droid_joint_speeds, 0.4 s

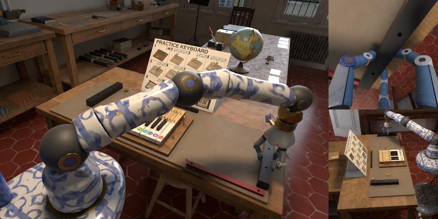R joints 32 68 -51 44 47 82 25, 485 -470 45, 0 1 -100, 1 -100 -1, 45, tips 0 -25 147, 29 18 147, -28 19 147. Torso joints 495. Base. Camera -172 -371 585, 75 37 -55, 47 -88 5

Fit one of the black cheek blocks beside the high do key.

[0.05, -0.17, -0.01, -0.21, -0.09, 0.29, 0.10, 0.79, 0.000, 0.000, 0.000, 0.000, 0.000, 0.000, 0.000, 0.000, 0.000, 0.000, 0.000, 0.000, 0.000]
